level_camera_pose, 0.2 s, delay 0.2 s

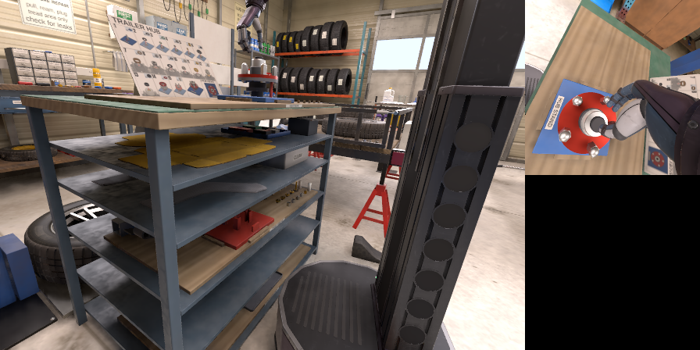R -35 -154 915, 31 93 21, -77 37 -52, 32, tips 13 17 104, 20 61 105, 5 61 105, -8 34 55, -18 33 50. Base. Camera 891, 2 30 95, 100 -5 0
R491462479531593521423537448032t500500500i500500500m500500500r500500500l500500500 B500500500

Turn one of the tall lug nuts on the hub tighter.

R493461477522593530444537426032l501500500
